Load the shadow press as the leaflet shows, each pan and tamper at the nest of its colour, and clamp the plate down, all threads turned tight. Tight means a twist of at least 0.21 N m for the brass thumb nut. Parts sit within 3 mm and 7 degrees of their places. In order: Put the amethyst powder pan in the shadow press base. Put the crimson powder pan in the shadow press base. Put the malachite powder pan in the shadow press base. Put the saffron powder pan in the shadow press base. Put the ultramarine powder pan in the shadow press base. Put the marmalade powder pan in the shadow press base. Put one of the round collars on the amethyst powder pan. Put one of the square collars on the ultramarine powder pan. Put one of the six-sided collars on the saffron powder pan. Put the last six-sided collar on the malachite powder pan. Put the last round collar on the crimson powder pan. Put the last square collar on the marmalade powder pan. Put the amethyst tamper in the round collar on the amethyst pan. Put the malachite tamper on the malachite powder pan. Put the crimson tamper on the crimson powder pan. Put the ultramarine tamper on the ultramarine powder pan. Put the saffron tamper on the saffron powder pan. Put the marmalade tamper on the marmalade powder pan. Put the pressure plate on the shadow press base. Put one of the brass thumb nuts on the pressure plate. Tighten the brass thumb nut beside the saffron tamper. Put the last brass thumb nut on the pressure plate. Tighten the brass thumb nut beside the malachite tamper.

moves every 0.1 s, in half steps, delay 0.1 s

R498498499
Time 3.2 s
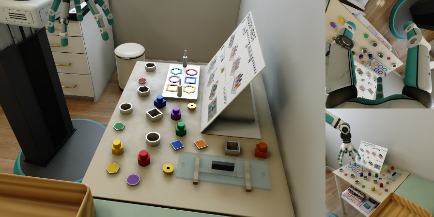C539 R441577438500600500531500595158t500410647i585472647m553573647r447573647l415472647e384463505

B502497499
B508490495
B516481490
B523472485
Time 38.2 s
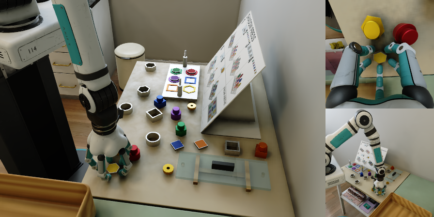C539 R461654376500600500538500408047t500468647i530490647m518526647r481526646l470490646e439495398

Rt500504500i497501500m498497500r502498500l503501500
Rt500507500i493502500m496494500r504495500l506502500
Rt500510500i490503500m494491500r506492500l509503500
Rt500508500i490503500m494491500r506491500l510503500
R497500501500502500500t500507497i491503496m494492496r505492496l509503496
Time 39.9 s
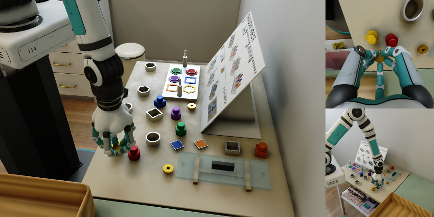C539 R468639386501600500540499408023t500482644i518494644m512515645r488518645l480491645e435483412

R552474585500496500500
R555478588500494500500
R555482588
R555484588503496499500
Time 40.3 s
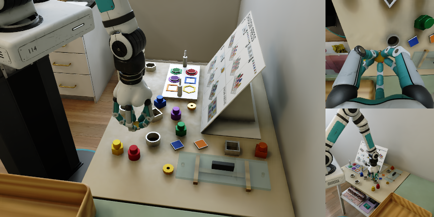C539 R480634406500600499543499410023t500482644i518494644m512515645r488518645l480491645e439480425

R556484589503494499500
R556484589501494498500
R557484588501494498500
R556484587503494499500
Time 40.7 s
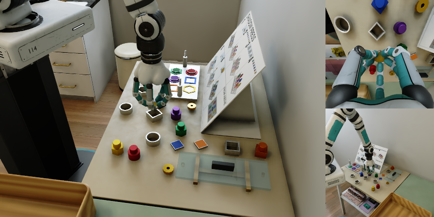C539 R493630426500600499547499412023t500482644i518494644m512515644r488518645l479492645e443479437

R555484588503496499500
R555484588503496499500
R555484588501494498500
R556484587500494500500
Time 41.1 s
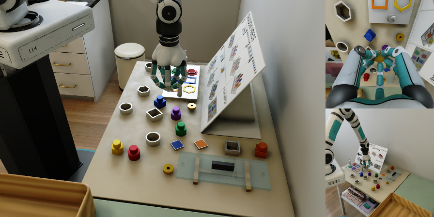C539 R506627446500600499550499413023t500482644i518494644m512515644r488518645l479492645e447481447

R555488588
R554500586503496499500
R551514582
R542532566501496498500
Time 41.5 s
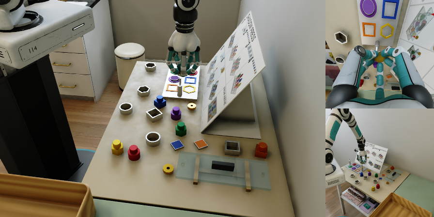C539 R517627463500600499553499415023t500482644i518494644m512515644r488518645l479492645e451485454

R528552545
R513564523
R502566508
R498554499
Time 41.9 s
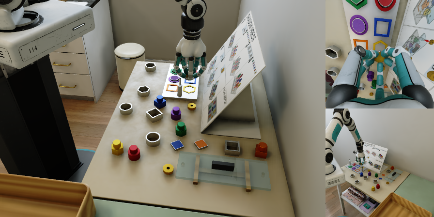C539 R523641472500600499554499416023t500482644i518494644m512515644r488518645l479492645e461498461

R498538499
R496522498
hold
R498498499
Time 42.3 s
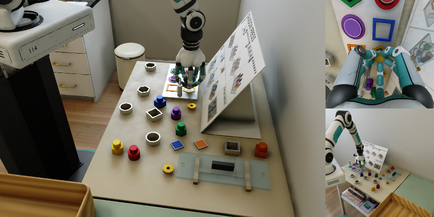C539 R523647472501600499554499416023t500482644i518494644m512515644r488518645l479492645e464502461

hold
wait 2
R498502499500498500500
R501504498
R501506498
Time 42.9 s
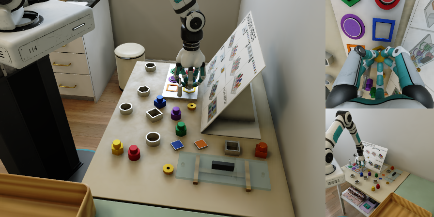C539 R523648472500600499554499416023t500482644i518494644m512515644r488518645l479492645e464503461

R498506499
R498506499
R498506499
R498506499
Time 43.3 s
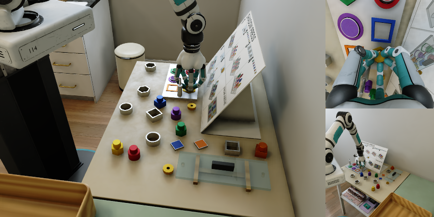C539 R524650472500600499554499416023t500482644i518494644m512515644r488518645l479492645e465504461

R497506501
hold
hold
R498500499t500508495i486505491m490488490r509485490l517507489
R496498498t500499499i497502497m497497496r503494496l506504495
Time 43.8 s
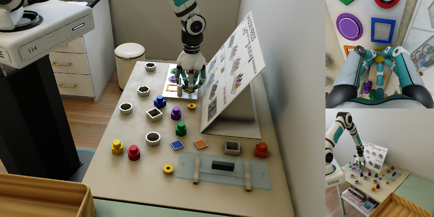C539 R524650472500600499554499416023t500482644i518494644m512515645r488518645l479492645e465504461

Rt500488502i509497501m505508501r495505501l493500500
R498496499t500485503i514496503m507512503r492509502l489498502
R498494499t500485504i516495504m509513504r491511503l487498503
R497490501t500493502i509497502m505508502r495507502l492498502
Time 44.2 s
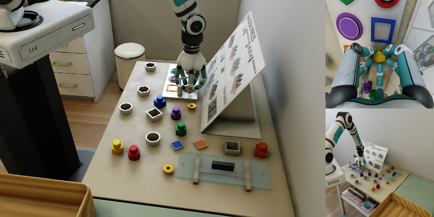C539 R524650472500600499554499416045t500468646i529490646m518525646r482525646l471491646e465504461

R496476500m502503500
R498460499
R498434499
R496418495
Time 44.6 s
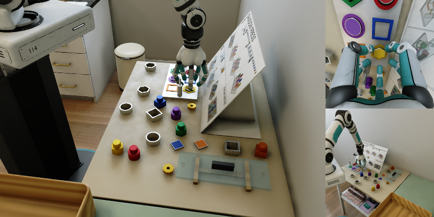C539 R524644472501600499554499416052t500466647i532489647m520527646r480527647l468490647e463501461

R493426476
R489446453500502500500
R483470427500504500500
R478488406500504500500
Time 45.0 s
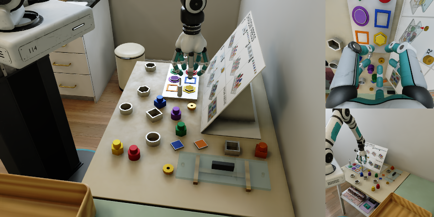C539 R521629462501600500553499415052t500466647i532489647m520527646r480527647l468490647e454489455

R478502397500506500500
R476510396499506502500
R475514398499506502500
R477514399500506500500
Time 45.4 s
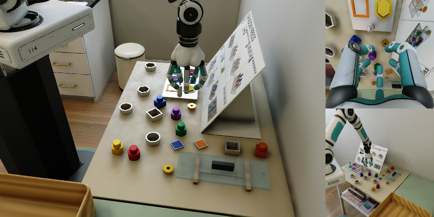C539 R517631439500600500549500413052t500466647i532489647m520527646r480527647l468490647e454488443

R475514398500506500500
R475516398500506500500
R475516398500506500500
R477518399498506499500
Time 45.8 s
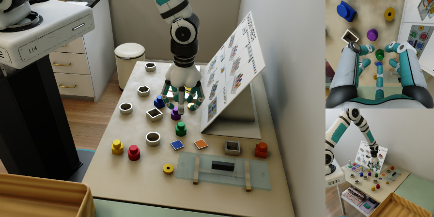C539 R512635416500600501545501411052t500466647i532489647m520527646r480527647l468490647e453490431

R480520410
R483520427499502502500
R486522449499502502500
R492520473498502499500
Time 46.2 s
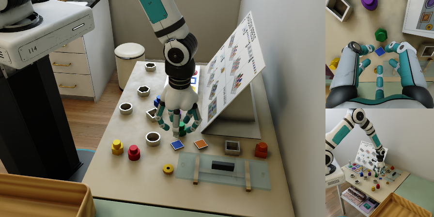C539 R508640400500600501543501410051t500466647i532489647m520527646r480527647l468490647e454494422

R495510488
hold
hold
hold
hold
